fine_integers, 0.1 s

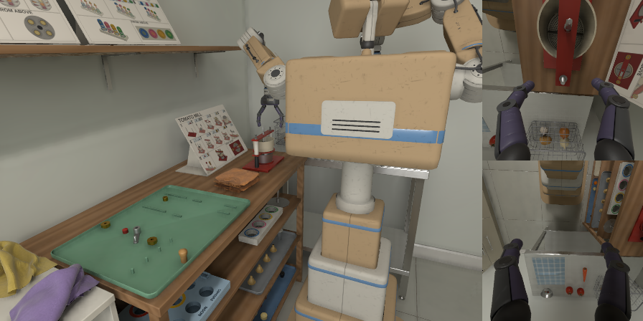R 284 15 329, 0 0 -100, 0 100 0, 126, tips 0 -74 146, 0 74 147. L 391 476 189, -3 0 -100, -12 99 1, 96, tips 0 57 148, 0 -56 149. Base. Camera -994 -112 518, 83 46 -33, 47 -88 -5
28351,1454,32897,4,-31396,25,12610,0,-7441,14611,0,7366,14673,39067,47647,18894,1914,-31101,-84,9595,0,5681,14850,0,-5574,14884,0,0,0

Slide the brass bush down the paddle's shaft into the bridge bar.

28356,1457,32883,3,-31394,32,12610,0,-7436,14613,0,7360,14675,39063,47641,18898,1915,-31102,-82,12610,0,7334,14648,0,-7380,14696,17,6,0
